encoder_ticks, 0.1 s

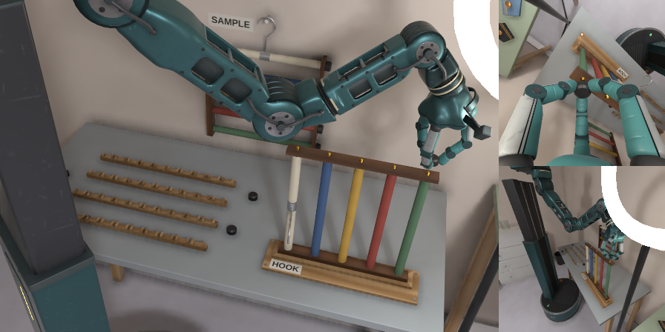R joints 30 41 83 -9 -84 -169, 555 -290 1089, 0 -1 -100, -73 69 0, 19, tips 0 -17 152, 16 9 151, -15 9 152. Torso joints 806. Base. Camera -232 -743 1759, 46 61 -64, 81 -59 2
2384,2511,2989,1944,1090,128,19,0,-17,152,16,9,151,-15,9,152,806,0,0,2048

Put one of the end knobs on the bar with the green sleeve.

2385,2509,2988,1944,1092,130,4,1,-3,145,-3,-3,139,5,2,141,806,0,0,2048
